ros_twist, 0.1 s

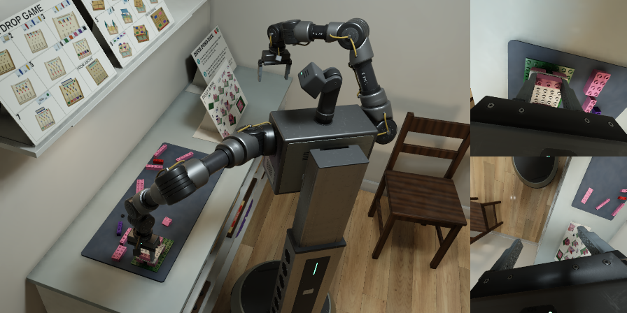R 453 60 1299, 0 0 -100, 0 100 0, 110. L -58 671 862, 0 0 -100, 52 85 0, 47. Base. Camera -1102 649 2266, 73 -21 -66, -22 -97 6

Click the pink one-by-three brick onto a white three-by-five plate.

right_twist: {linear: {x: 0.000, y: 0.000, z: 0.000}, angular: {x: 0.00, y: 0.00, z: 0.00}}
right_gripper: {position: 0.110}
left_twist: {linear: {x: -0.001, y: 0.000, z: -0.019}, angular: {x: 0.00, y: 0.00, z: 0.00}}
left_gripper: {position: 0.037}
cmd_vel: {linear: {x: 0.000, y: 0.000}, angular: {z: 0.00}}
